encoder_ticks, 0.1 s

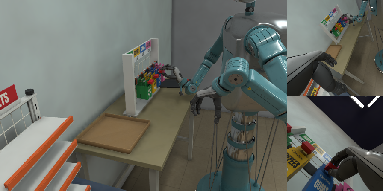R joints 19 46 -70 85 -102 -97 134, 450 -317 205, 97 -22 8, -7 5 100, 10, tips 17 35 124, 27 60 126, 10 60 125. L joints -21 45 53 129 90 -98 -35, 273 411 273, 0 0 -100, -71 71 0, 70, tips 15 -4 125, 24 -89 126, 7 -90 126. Torso joints 376. Base. Camera 411 1203 703, 10 -91 -40, -99 -10 -4
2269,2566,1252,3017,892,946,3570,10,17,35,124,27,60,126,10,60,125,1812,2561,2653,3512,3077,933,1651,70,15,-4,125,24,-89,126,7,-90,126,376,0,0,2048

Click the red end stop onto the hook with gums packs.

2268,2566,1251,3019,889,947,3566,0,17,36,124,27,59,126,10,59,125,1812,2561,2653,3511,3077,933,1650,70,15,-5,125,24,-89,126,7,-90,126,376,0,0,2048
